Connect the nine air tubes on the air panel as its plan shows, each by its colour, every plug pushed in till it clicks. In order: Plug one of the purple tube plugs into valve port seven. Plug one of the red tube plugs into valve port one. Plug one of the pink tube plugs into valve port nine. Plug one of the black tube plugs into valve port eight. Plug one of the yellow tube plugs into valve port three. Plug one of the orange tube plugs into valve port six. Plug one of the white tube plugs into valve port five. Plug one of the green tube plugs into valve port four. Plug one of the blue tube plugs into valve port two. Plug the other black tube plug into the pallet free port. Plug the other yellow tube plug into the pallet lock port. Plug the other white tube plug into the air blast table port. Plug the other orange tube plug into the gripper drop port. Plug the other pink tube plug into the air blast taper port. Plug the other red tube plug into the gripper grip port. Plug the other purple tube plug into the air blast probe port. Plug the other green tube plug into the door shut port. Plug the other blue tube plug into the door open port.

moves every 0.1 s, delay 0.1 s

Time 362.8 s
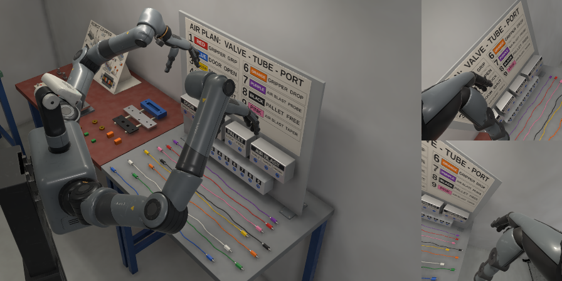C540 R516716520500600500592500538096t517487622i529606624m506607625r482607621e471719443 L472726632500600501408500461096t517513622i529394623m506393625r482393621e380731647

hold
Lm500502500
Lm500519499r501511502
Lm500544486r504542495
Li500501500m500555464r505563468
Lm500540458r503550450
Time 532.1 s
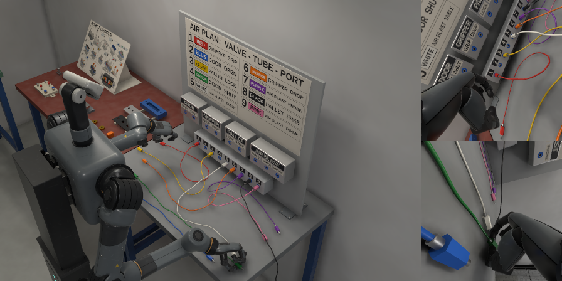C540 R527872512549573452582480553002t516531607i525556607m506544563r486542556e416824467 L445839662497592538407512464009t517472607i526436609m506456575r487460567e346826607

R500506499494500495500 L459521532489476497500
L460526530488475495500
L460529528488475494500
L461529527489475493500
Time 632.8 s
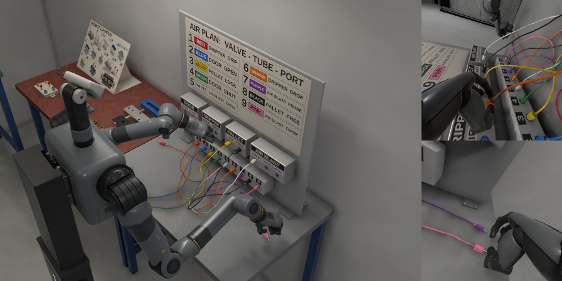C540 R557861544500600500598500520009t517529607i526564609m506544574r487540567e461827486 L497822644547575545420515559001t516467607i525443609m506455563r486457556e372816633

hold
hold
L499500500
hold
L499500501
Li499513491
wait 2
L505500502499499502500t505488495i499513492
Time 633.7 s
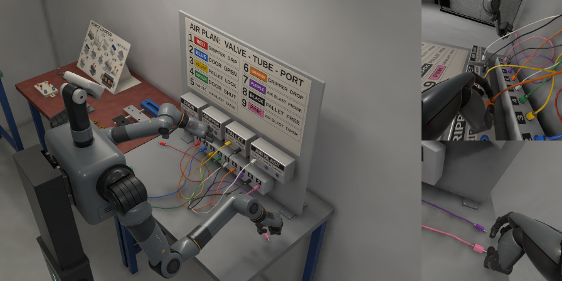C540 R557861544500600500598500520009t517529607i526564609m506544574r487540567e461827486 L496822644547575545420515559001t516467607i525443609m506455563r486457556e372816633

L510499505498498503500
L511498506499497503500
L509499505
L506499504501499499500t504489495i499512492
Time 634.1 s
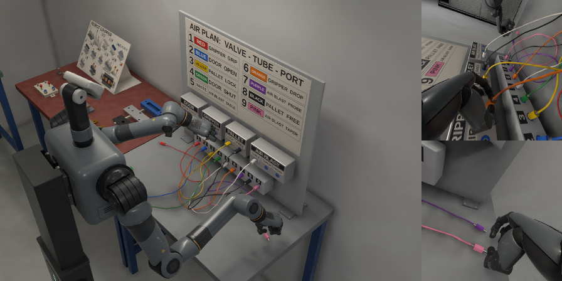C540 R557861544500600500598500520009t517529607i526564609m506544574r487540567e461827486 L499822646544578545418513556001t517467607i525443609m506455563r486457556e376815634

L503498503502501497500
L501497502504502496500i499512493
L500496501506502494500
L500497501510503490500
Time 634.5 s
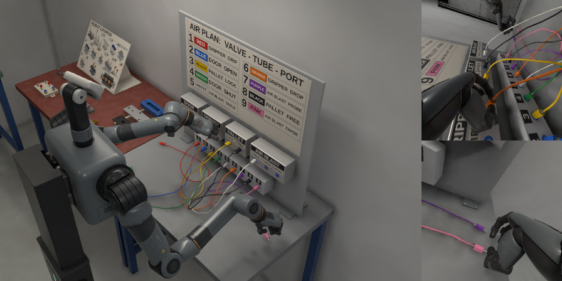C540 R557861544500600500598500520009t517529607i526564609m506544574r487540567e461827486 L501821647546575547419514557002t517467607i525443609m506455563r486457556e377815634

L500497501513503487500
L500498502510503489500
L500500502505502494500
hold
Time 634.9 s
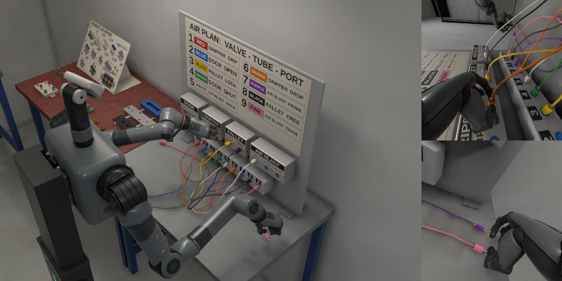C540 R557861544500600501598500520009t517529607i526564609m506544574r487540567e461827486 L502820647559560555424516563002t519468607i525443609m506455563r486457556e371817631

L501499502501500499500
hold
hold
L500499502501500498500t501487494i499514490
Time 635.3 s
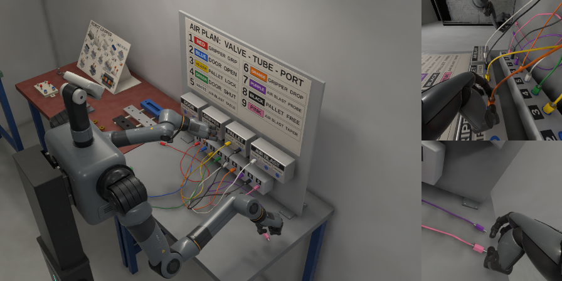C540 R557861544500600501598500520009t517529607i526564609m506544574r487540567e461827486 L502820647560557556425517564002t519468607i525443609m506455563r486457556e371818631

L500499503502500497500t502482491i499518487
L501498504502500497500t503481490i499519486
L502498505502500498500
L503498507t503481491
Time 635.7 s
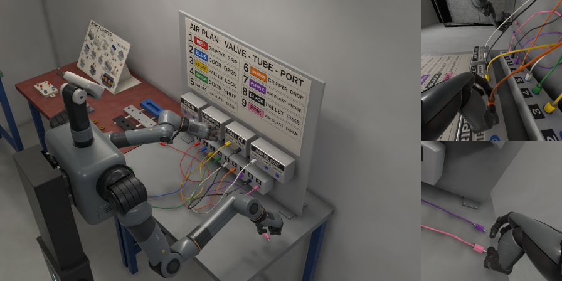C540 R557861544500600501598500520009t517529607i526564609m506544574r487540567e461827486 L502820648562554557426518565002t518467607i525443609m506455563r486457556e370818630

L504498508
L503498507
hold
hold
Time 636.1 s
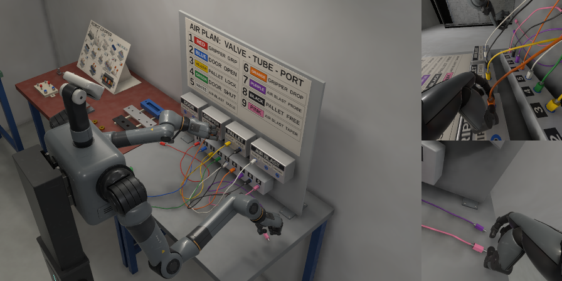C540 R556861544500600501598499520009t517529607i526564609m506544574r487540567e461827486 L503820648563553557426517565002t518467607i525443609m506455563r486457556e371818630

hold
L501500504t502490496i499510494
L501500503t500500501i500501500
L500500503t500501500i500499500e501502496
L500500502t500502500i500498500
